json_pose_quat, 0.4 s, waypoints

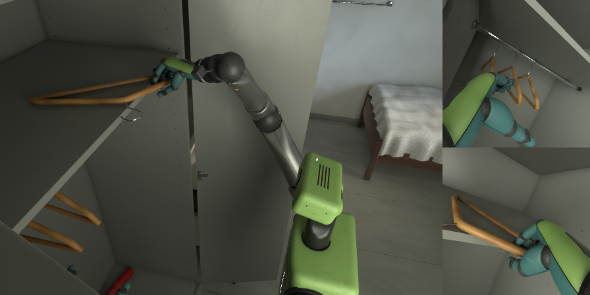R 541 -108 1671, 62 11 -78, 76 -33 56, 7, tips 15 34 124, 21 56 126, 4 57 125, -13 54 122, -28 58 109. L 497 339 1459, 34 -92 -18, -87 -23 -43, 96, tips 15 12 123, 21 -106 124, 4 -106 125, -13 -107 122, -28 -104 102. Camera 156 638 2094, 21 -77 -60, -96 -27 1
{"right": {"position": [0.541, -0.108, 1.671], "rotation": [0.148, 0.759, 0.560, 0.298], "gripper": 0.007, "thumb": [0.015, 0.034, 0.124], "index": [0.021, 0.056, 0.126], "middle": [0.004, 0.057, 0.125], "ring": [-0.013, 0.054, 0.122], "little": [-0.028, 0.058, 0.109]}, "left": {"position": [0.497, 0.339, 1.459], "rotation": [0.238, 0.513, -0.572, 0.594], "gripper": 0.096, "thumb": [0.015, 0.012, 0.123], "index": [0.021, -0.106, 0.124], "middle": [0.004, -0.106, 0.125], "ring": [-0.013, -0.107, 0.122], "little": [-0.028, -0.104, 0.102]}}

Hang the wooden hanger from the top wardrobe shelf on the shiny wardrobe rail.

{"right": {"position": [0.541, -0.108, 1.670], "rotation": [0.146, 0.759, 0.558, 0.301], "gripper": 0.000, "thumb": [0.015, 0.042, 0.125], "index": [0.021, 0.051, 0.125], "middle": [0.004, 0.051, 0.125], "ring": [-0.013, 0.051, 0.122], "little": [-0.028, 0.053, 0.109]}}
